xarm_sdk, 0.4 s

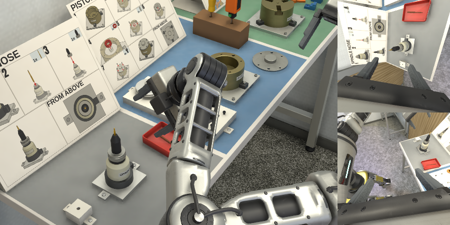R 276 -78 1197, 3 74 -67, 100 2 6, 110. L 482 273 1126, 64 7 -77, -77 10 -63, 79. Camera -112 851 1815, 53 -56 -64, -73 -68 -1
right.set_servo_cartesian([275.7, -78.0, 1197.1, 174.8, -47.5, 95.0])
right.set_gripper_position(850)
left.set_servo_cartesian([482.1, 273.1, 1125.8, -140.6, 6.9, -91.8])
left.set_gripper_position(607)

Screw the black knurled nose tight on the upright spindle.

finish()
